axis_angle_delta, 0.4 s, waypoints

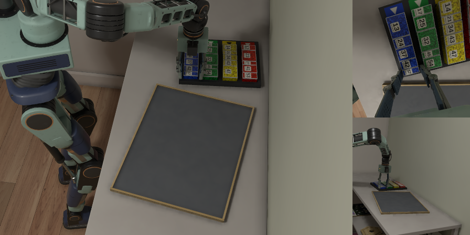R 476 -140 44, 0 0 -100, 95 -30 0, 56. Base. Camera 113 -1249 1288, 17 59 -79, 97 -25 2

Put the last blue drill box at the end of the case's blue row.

position: 0.0 0.0 0.9; gripper: 6.5
base: 0.0 0.0 0.0
